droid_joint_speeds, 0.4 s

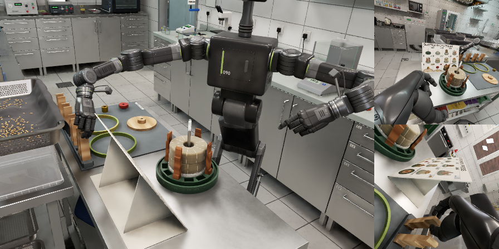R joints 76 50 -73 52 108 -54 -73, 640 -404 149, 32 -14 -94, 52 85 5, 20, tips 15 29 124, 23 64 125, 6 64 125, -10 41 66, -21 39 60. L joints 81 75 -75 87 138 -71 -8, 431 316 293, -35 -62 -70, -87 49 0, 43, tips 15 -7 124, 15 -86 125, 6 -44 74, -10 -40 66, -22 -39 59. Torso joints 374. Base. Camera 1427 405 741, -81 -38 -45, -45 89 5

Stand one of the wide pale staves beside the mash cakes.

[0.00, 0.00, 0.00, 0.00, 0.00, 0.00, 0.00, 0.94, -0.002, 0.012, 0.000, 0.000, -0.012, 0.000, 0.000, -0.015, 0.000, 0.000, 0.000, 0.000, 0.000, 0.000, 0.000, 0.00, 0.00, 0.00, 0.00, 0.00, 0.00, 0.00, 0.56, 0.000, 0.000, 0.000, 0.000, 0.000, 0.000, 0.000, 0.000, 0.000, 0.000, 0.000, 0.000, 0.000, 0.000, 0.000, 0.000, 0.000, 0.000, 0.000]
